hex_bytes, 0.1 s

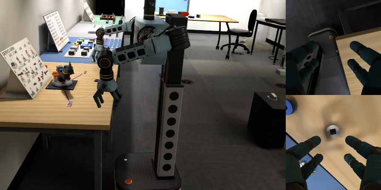R -312 621 2233, -7 100 3, -49 -1 -87, 40, tips 19 -28 131, 19 28 131, -19 28 131, -19 -28 131. L -127 539 1215, 4 98 18, -98 0 22, 54, tips 19 35 131, 19 -35 131, -19 -35 131, -19 35 131. Base. Camera 674, 2 37 93, 100 -6 0

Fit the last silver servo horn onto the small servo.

7FF7FF8047F67F27F6A44800800800800800800800800800800800800800800800800800800837800800800800800800800800800800800800800800800
